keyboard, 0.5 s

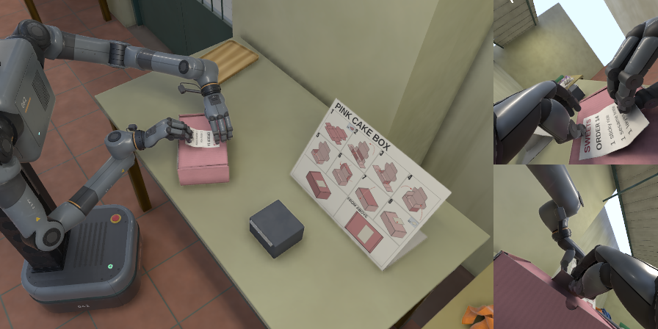R -193 999 944, 86 50 11, 49 -87 8, 0, tips 17 42 123, 24 55 124, 6 54 124, -13 51 120. L -94 997 933, 14 91 -40, -30 42 86, 26, tips 17 -26 124, 25 -68 124, 6 -68 124, -14 -68 121. Base. Camera 1107, 0 77 63, 100 0 0

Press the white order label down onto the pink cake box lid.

R> index 0 -1 0 L> f12
